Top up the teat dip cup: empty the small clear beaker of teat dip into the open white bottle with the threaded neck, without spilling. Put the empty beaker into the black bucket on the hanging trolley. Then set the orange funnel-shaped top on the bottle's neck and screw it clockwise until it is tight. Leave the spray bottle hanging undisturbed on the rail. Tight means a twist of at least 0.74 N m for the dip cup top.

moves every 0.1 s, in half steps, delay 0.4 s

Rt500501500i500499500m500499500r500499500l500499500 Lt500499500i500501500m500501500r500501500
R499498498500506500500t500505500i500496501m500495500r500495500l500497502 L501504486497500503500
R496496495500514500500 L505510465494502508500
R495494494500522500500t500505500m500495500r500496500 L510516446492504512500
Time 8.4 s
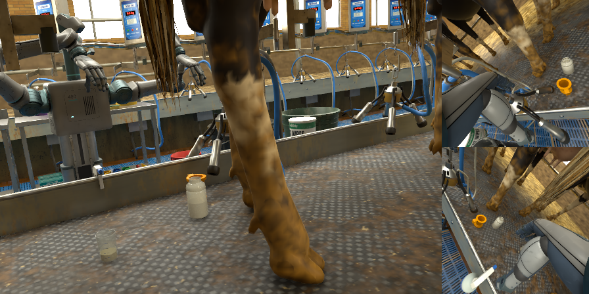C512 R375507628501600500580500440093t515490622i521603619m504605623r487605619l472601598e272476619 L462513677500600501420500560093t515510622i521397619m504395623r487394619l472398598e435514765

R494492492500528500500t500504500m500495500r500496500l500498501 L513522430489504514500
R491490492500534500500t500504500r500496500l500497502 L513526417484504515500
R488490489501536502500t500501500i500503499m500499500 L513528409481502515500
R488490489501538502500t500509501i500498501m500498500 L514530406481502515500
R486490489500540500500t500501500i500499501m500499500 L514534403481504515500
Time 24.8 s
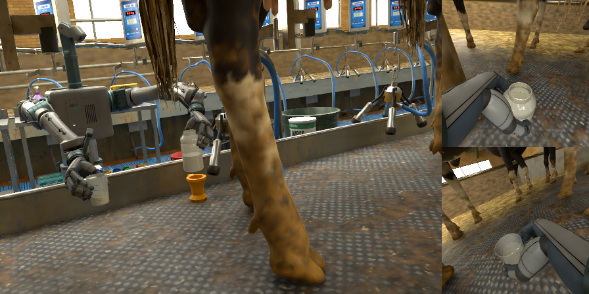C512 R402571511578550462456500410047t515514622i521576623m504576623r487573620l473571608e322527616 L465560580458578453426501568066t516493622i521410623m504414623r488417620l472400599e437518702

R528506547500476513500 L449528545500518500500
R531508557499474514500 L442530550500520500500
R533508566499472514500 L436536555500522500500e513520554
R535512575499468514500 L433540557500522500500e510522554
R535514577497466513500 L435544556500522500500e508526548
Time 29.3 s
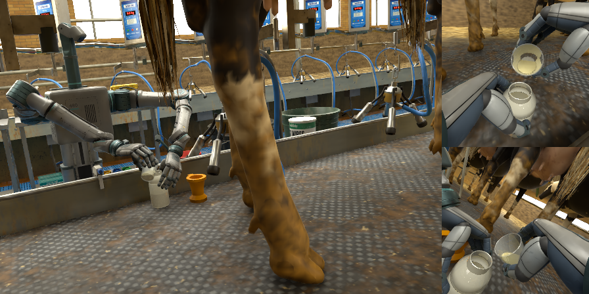C512 R423583603556580480567442455047t515514622i521576623m504576623r488572619l473572608e312507614 L425604615442577475462501592066t516493622i521410623m504414623r488417620l472400599e443534730

R500500503488500502500t499515497i500491499
R501500504491500502500 Lt499486499
R500500503493500501500e504502502
R501498502493500501500
R501498502493500501500
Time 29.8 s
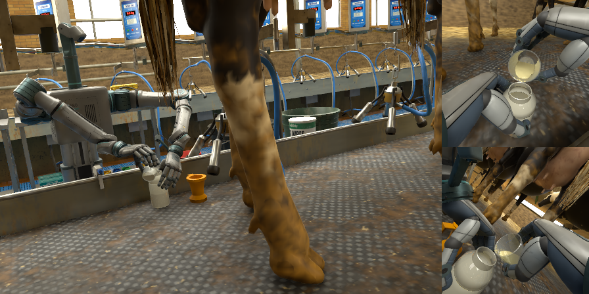C512 R424584605554578469569438463047t515514622i521576623m504576623r488572619l473571608e317505616 L425604615442577475462501592066t516493622i521410623m504414623r488417620l472400599e443534730

R501498502493500501500
R500500503494500502500
R500500503494500502500
R498500501493500501500
R501498502493500501500
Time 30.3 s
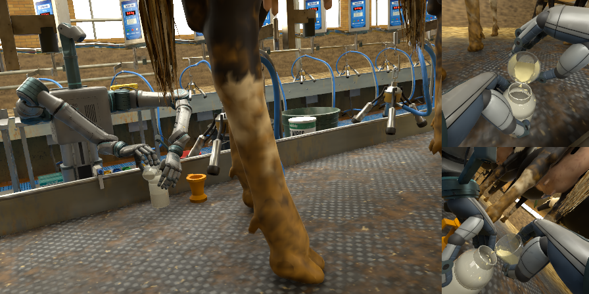C512 R424584605553576464569436467047t515514622i521576623m504576623r488572619l473572608e318505618 L425604615442577475462501592066t515493622i521410623m504413623r488417620l472400599e443534730

R501498502496500501500
R501498502494500499500
R500500503493500501500
R500500503493500501500
R501500502494500502500
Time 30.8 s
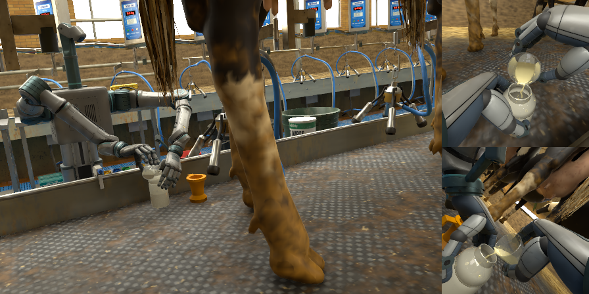C512 R424584606553575459570435471047t515514622i521576623m504576623r488572619l473572608e320504619 L425604615442577475462501592066t515493622i521410623m504413623r488417620l472400599e443534730

R501500502494500502500
R501498502493500501500
R500498503493500501500
R500500503493500501500
R501500502493500501500
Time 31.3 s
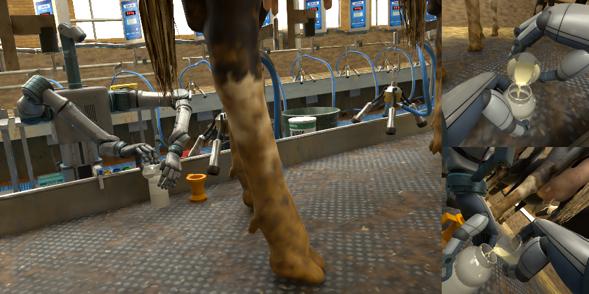C512 R424584606552573455571434475047t515514622i521576623m504576623r488572619l473572608e322504621 L425604615442577475462501592066t515493622i521410623m504413623r488417620l472400599e443534730

R501498502493500501500
R501498502493500501500
R500500503494500502500
R500500503494500502500
R500500503493500501500
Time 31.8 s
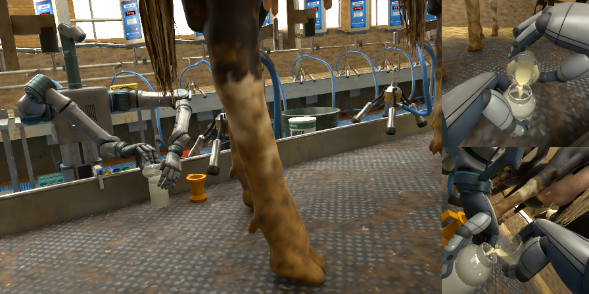C512 R424583607551570450571433480047t515514622i521576623m504576623r488572619l473572608e324503622 L425604615442577475462501592066t515493622i521410623m504413623r488417620l472400599e443534730

R501500502493500501500
R501500502494500502500
R500500503494500502500
R500500503493500501500
R501498504493500501500
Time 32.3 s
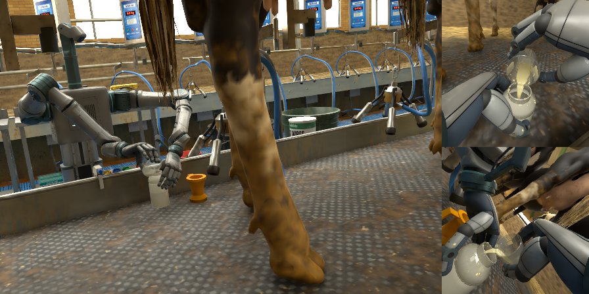C512 R424583607551567446572433484047t515514622i521576623m504576623r488572619l473572608e326502624 L425604615442577475462501592066t515493622i521410623m504413623r488417620l472400599e443534730

R503498503493500501500
R501500504490500500500
R501500504487500503500m501493498
R499498506484500503500
R501498507481500502500
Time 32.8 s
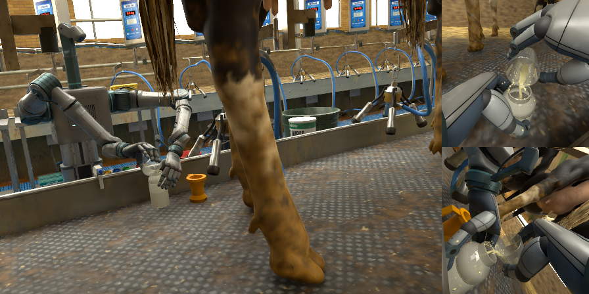C512 R424583608550564442573433488047t515514622i521576623m504576623r488572619l473572608e328502626 L425604615442577475462501592066t515493622i521410623m504413623r488417620l472400599e443534730

R502500509481500502500e517504514 Li499507501
R502500509480500504500e512512505
R502500509480500504500e507516499
R502500509483500504500e504512499
R502500506486500501500e504512499
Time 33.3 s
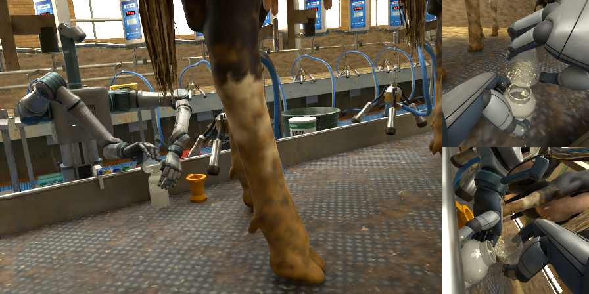C512 R425582609548556433574433498047t515514622i521576623m505575623r488572619l473572608e332502630 L425604615442577475462501592066t515493622i521410623m504413623r488417620l472400599e443534730

hold
R500500500497500500500
hold
hold
R500498497507500499500
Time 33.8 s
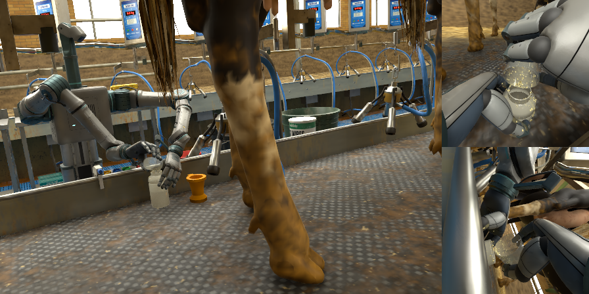C512 R425582611547546425576436508047t515514622i521576623m505575623r488572619l473572608e334505630 L425604615442577475462501592066t515493622i521410623m504413623r488417620l472400599e443534730

R499496493517500499500
R498494491523500497500
R497492490527500496500
R497492487530502496500
R499490483533502496500
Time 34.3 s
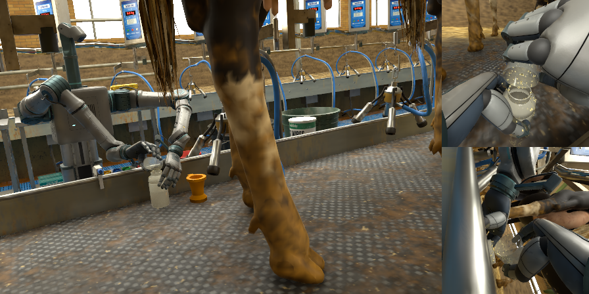C512 R425582611547549426576435506047t515514622i521576623m505575623r488572619l473572608e332504629 L425604615442577475462501592066t515493622i521410623m504413623r488417620l472400599e443534730

R499486483536502496500
R498484481537502495500
R500482482537502498500e453502468
R500482482537504498500
R501480479537504498500
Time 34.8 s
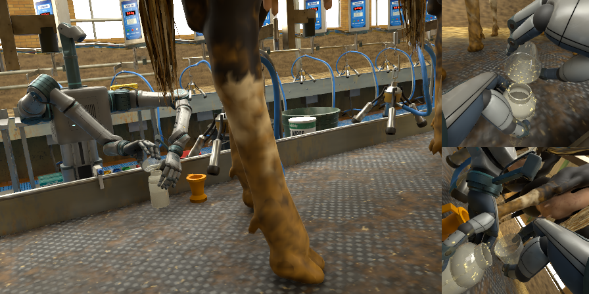C512 R425580608548565442573433487047t515514622i521576623m505575623r488572619l473572608e323503621 L425604615442577475462501592066t515493622i521410623m504413623r488417620l472400599e443534730

R501482479536504499500
R501484476537504501500
R500488474537502501500
R499490470536500499500
R497498468536498499500 Lt500489500i500505501m500504500
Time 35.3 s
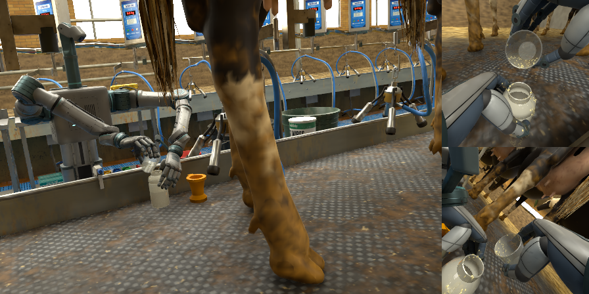C512 R425575603549580466571441462047t515514622i521576623m505575623r488572619l473572608e312503615 L425604615442577475462501592066t515493622i521410623m504413623r488417620l472400599e443534730

R496504467536496499500 Lt500496500i500502500m500501500
R495508465537494498500 L498504501t500501500i500499500m500499500r500499500l500499500
R494510464536492496500 Lt500503500i500497499m500497500r500496500l500498499
R491514461535492495500 Lt500505500i500495499m500495500r500494500
R492518462536492494500 Lt500509500i500492498m500488500r500487500
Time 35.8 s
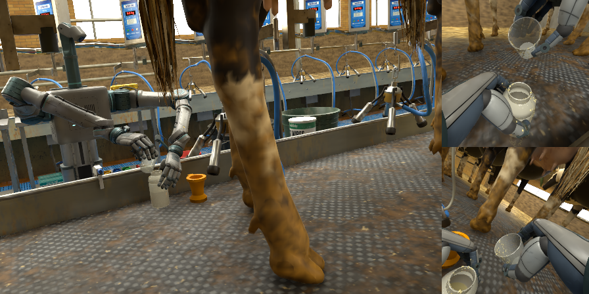C512 R424573596548587495571457444047t515514622i521576623m505575623r488572619l473572608e305504612 L425604615442577475462501592066t515493622i521410623m504413623r488417620l472400599e443534730

R492524465536494494500 Li500493498m500491500
R493530469535494495500 Li500497499m500495500l500501500
R493540472536496494500 L502500499i500501501r500497500l500503502
R492550478535498492500 Li500503501l500505503
R490560482534500491500 L500498500
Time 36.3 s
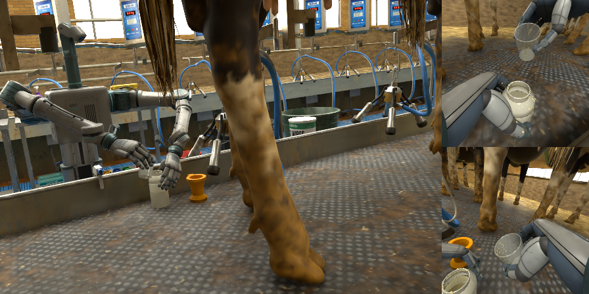C512 R422577587551581528574475437047t515514622i521576623m505575623r488572619l473572608e306509610 L425605615442578476462500592082t515500622i521402621m504404623r488407620l472398598e443534730

R490568488534504491500 L505490503l500502501
R492572494531506490500 L512480505
R495572497526504491500t501515497m499493498 L519468508e500498518
R493572498521504494500 L523460509
R497560500512504495500 L526454513
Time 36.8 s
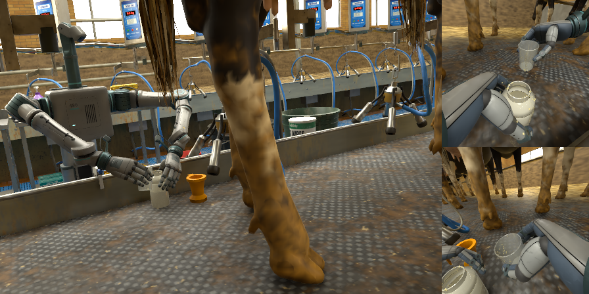C512 R420590582556563554574491433047t515514622i521576623m505575623r488572619l473572608e309525609 L425605615442577476462500592086t515503622i521403621m504402623r488402620l472403601e443534730

R498554501504502499500 L527444511499500498500
R501538502 L523442499503500495500
R501528502t500511498i500493500m500495499r500499500 L520446486510498490500
R502516499t500504500i500498500m500498500 L511458473513498484500
Rt500499500i500501500m500501500r500501500l500501500 L501472463513498481500
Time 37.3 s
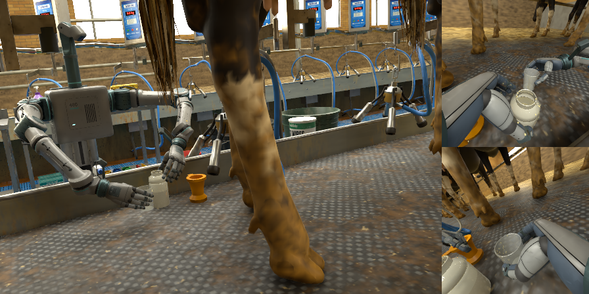C512 R419608581561549562571500430047t515514622i521576623m504575623r488572619l473572608e313544613 L431594617442578475462501592086t515503622i521403621m504402623r488402620l472403601e443531736

Rt500497500i500503500m500503500r500503500l500503500 L493482459515496480500
Rt500495500i500505500m500505500r500506500l500505500 L490488456515496480500
Rt500486499i500516499m500518500r500518501l500517496 L483494454513494481500
Ri500515498r500519500l500520494 L479500452513494481500
Rt500492499 L476508452512492480500e480474431
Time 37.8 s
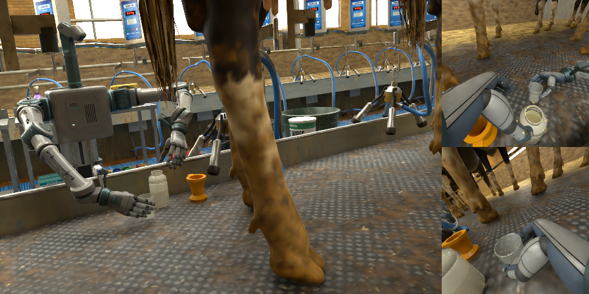C512 R419613581561549562571500430050t515513623i521577623m503576623r488573619l473572608e315547615 L435583612453586482460497592086t515503622i521403621m504402623r488402620l472403601e443521727

R496498498t500499500r500507499 L471516452511492478500e476480429
R486488486l499502499 L468522451508492478500
R476472473r500502500 L465524451509492480500
R467458465 L464526452509492480500
R463450461 L465528454508492478500
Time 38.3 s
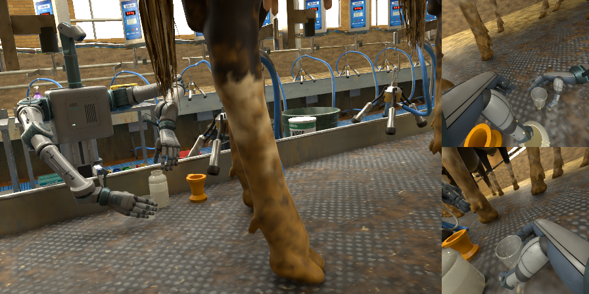C512 R419613581561549562571500430080t515499622i521594622m503594623r488593620l473593603e314547614 L430583599471595491453494588086t515503622i521403621m504402623r488402620l472403601e438514709

R463452461503498500500 L467526460506492479500e458504436
R468456464504498502500l501499500e490470490 L471524464505494483500e462512444
R476464471501500502500 L479522471504494489500
R485468476497500500500l501499501 L482516478502496490500
R491484486 L490510488502498493500
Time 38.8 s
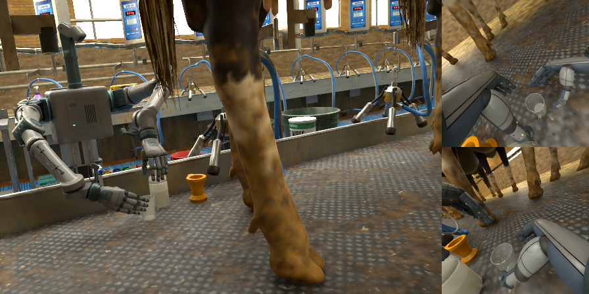C512 R411603573561549562571500430079t515500622i521594622m503595623r488596619l472594602e308539609 L422590587491600497446498584086t515503622i521403621m504402623r488402620l472403601e427511689

hold
Rl499502499 L500500500
Rl499502499
L500502500
L500520500
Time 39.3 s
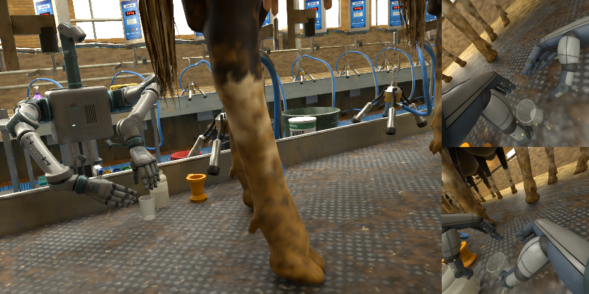C512 R406596567561549563572500430079t515500622i521594622m503595623r488596619l473593603e306535608 L417594581500600500443500582086t515503622i521403621m504402623r488402620l472403601e421513682

L501538502t500496500i500505501m500504500r500504500l500504502
Rl500499501 L501546502
L500546503t500496500r500504500
Rl501500500 L500540503t500496500i500504501m500504500r500504500l500503501
Rl500501500 L500530500t500496500m500504500r500504500
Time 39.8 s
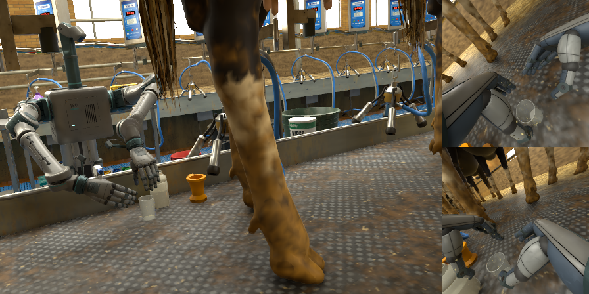C512 R406596567561549563572500430079t515500622i521594622m503595623r488596619l472595602e306535608 L417597581500600499443500582086t515503622i521403621m504402623r488402620l472403601e421514681

L500516500t500496500m500504500l500502501
Li500502500m500499499
Lt500494500i500504501m501500500
Lt500499500i500501500m500501500r500506500l500505502
Lt500495500i500503501m500504500r500507500l500506502
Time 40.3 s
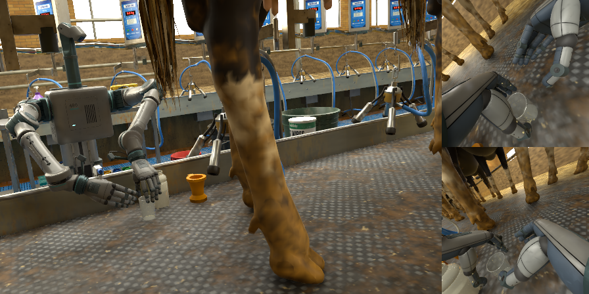C512 R406596567561549563572500430079t515500622i521594622m503595623r488596619l472595602e306535608 L417607581500600499443500582073t516497622i521410623m504408623r488409620l472409603e420519679

Lt499498500i500504500m500505500r500504500l500504501
Lt499497500i500503500m500505500r500504500l500504501
Lt500498500i500502500m500505500r500504500l500503501
Lt500498500i500503500m500505500l500501500
Lt500497500m500505500r500505500l500501500
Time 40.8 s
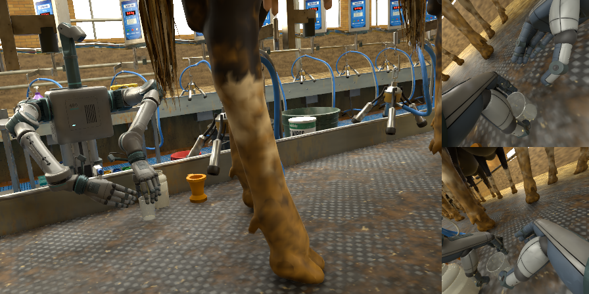C512 R406596567561549563572500430079t515500622i521594622m503595623r488596619l472595602e306535608 L417607581500600499443501582065t516492622i521413623m504411623r488415620l472414605e420519679

Lt500497500m500505500r500505500l500504501
Lt500496500i500502500m500505500r500505500l500503501
Lt500496500i500502500m500505500r500505500l500501500
Lt500501500i500502500m500501500r500506500l500504501
Li500502500r500506500l500505501
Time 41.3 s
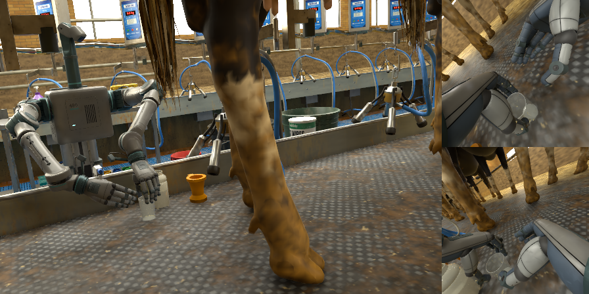C512 R406596567561549563572500430079t515500622i521594622m503595623r488596619l472595602e306535608 L417607581500600499443501582055t515488622i521419623m504418623r488420620l472417606e420518679

Li500502500r500506500
Li500502500r500506500l500505501
Li500503500r500501499l500505500
Li500505500l500505500
Li500507500l500504500
